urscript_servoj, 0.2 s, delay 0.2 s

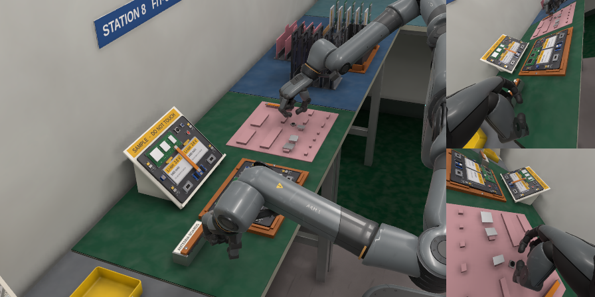R joints 58 96 -81 127 68 -27 22, 517 -263 40, 1 0 -100, 81 58 1, 6, tips 18 31 107, 25 62 109, 6 44 75, -13 40 67. L joints -2 67 11 106 91 -74 -36, 500 428 77, 0 -1 -100, -70 71 -1, 9, tips 17 -28 107, 26 -64 109, 6 -44 74, -13 -40 66. Torso joints 586. Base. Camera 184 1219 869, 31 -79 -53, -94 -34 -5
servoj([1.0080, 1.6756, -1.4166, 2.2223, 1.1942, -0.4668, 0.3768]) # right
rq_move(239) # right
set_thumb([0.018, 0.031, 0.107]) # right
set_index([0.025, 0.062, 0.109]) # right
set_middle([0.006, 0.044, 0.075]) # right
set_ring([-0.013, 0.040, 0.067]) # right
servoj([-0.0369, 1.1685, 0.1977, 1.8519, 1.5959, -1.2897, -0.6217]) # left
rq_move(230) # left
set_thumb([0.017, -0.028, 0.107]) # left
set_index([0.026, -0.064, 0.109]) # left
set_middle([0.006, -0.044, 0.074]) # left
set_ring([-0.013, -0.040, 0.066]) # left
set_torso([0.586])
set_base([0.000, 0.000, 0.0000])

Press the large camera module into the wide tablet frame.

servoj([0.9974, 1.6664, -1.4217, 2.2100, 1.1804, -0.4643, 0.3811]) # right
rq_move(240) # right
set_middle([0.006, 0.043, 0.074]) # right
servoj([-0.0369, 1.1689, 0.1972, 1.8528, 1.5949, -1.2891, -0.6209]) # left
rq_move(229) # left
set_middle([0.006, -0.044, 0.075]) # left
set_base([0.000, 0.000, -0.0002])
